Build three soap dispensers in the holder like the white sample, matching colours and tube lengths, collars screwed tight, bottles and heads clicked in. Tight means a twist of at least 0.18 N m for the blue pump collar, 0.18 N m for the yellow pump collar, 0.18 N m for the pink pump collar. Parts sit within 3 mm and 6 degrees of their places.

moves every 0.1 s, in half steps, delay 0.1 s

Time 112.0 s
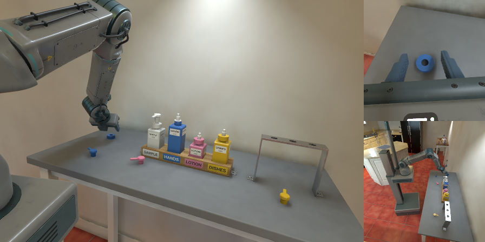C515 R422579491501562578600500499058e451476395

R499522504
R498538506
R499540507
R499528504
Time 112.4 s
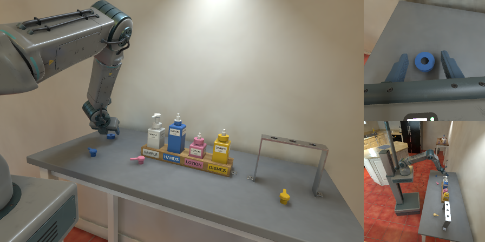C515 R422585492501562578600500499058e451481398

R499514502
R500504500
hold
hold
R500500500500500500472
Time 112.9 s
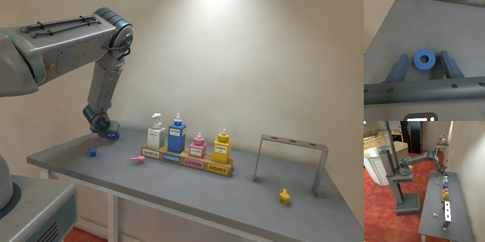C515 R422587492501562578600500499058e452483398

hold
hold
hold
R503486500
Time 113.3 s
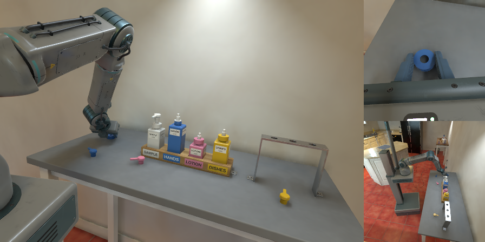C515 R422587492501562578600500499037e452483398

R504462498500500500492
R513436490500502500500
R525422479500506500500e493424464
R541418471500512500500
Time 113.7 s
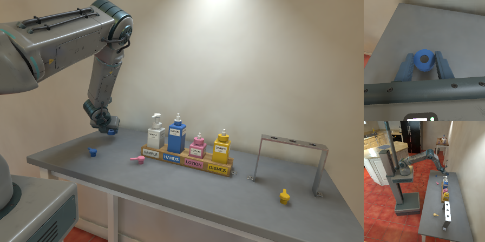C515 R424578491502562578600500498037e451472393

R554420461500518500500
R563426453500522500500
R570434448498524499500
R575444445498524499500
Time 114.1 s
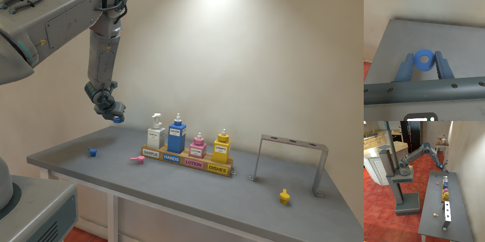C515 R436561482512562577599500484037e451456382

R579450443500524500500
R582454443500524500500
R582456440500524500500
R580458439500524500500
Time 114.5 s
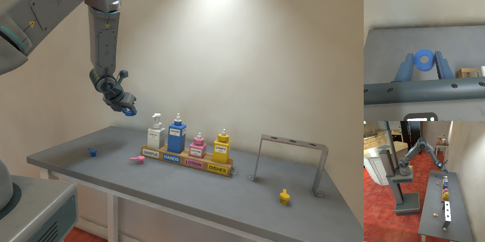C515 R453550469526562574594500467037e451445369

R583460438498524499500
R583462438497526500500
R581460437500526500500
R581460437500524500500
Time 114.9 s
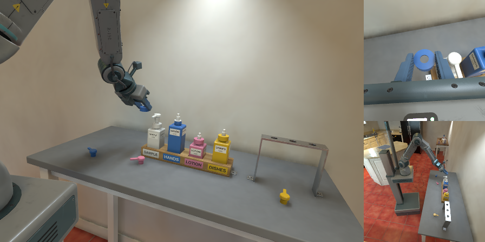C515 R471541456539563568587500450037e449436358

R584462437500524500500
R578472442500522500500
R570484446498520499500
R552502457498514499500
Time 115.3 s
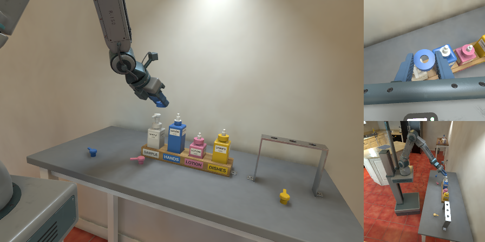C515 R488534443549562561577500436037e448431349

R532518477500508500500
R515522491
hold
R498502499
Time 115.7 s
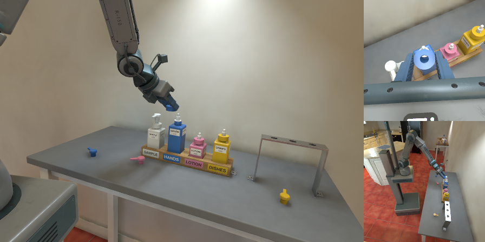C515 R495537438553563557574500432037e451433349

hold
R500500500
R505502507
R515506517
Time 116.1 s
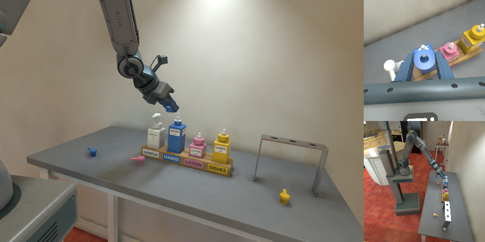C515 R494537438553563558574500432037e451433349

R521510525
R521510528
R521510525
R519516521
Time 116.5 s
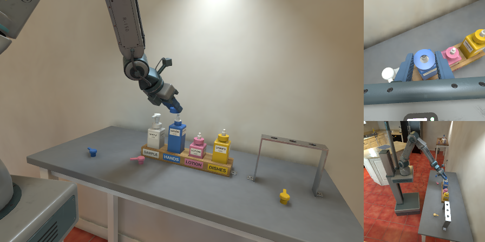C515 R499539443553563558574500432037e454436354

R515520517
R508524509
R500524503
R500522500
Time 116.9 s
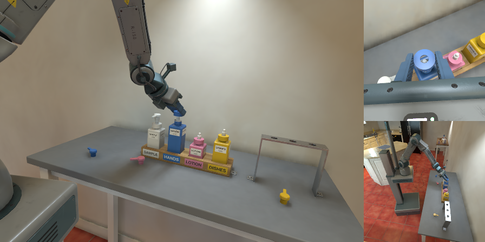C515 R501544446553563557574500432037e458440357

R500520500
R498516499
R498514499
R500514500
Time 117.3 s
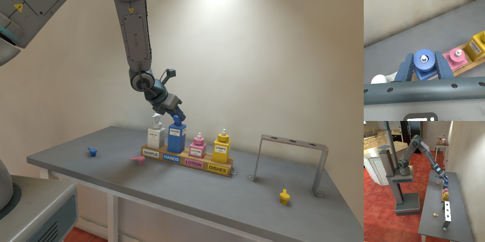C515 R501548446553563558574500432037e461442359

R500510500
R500504500
hold
hold
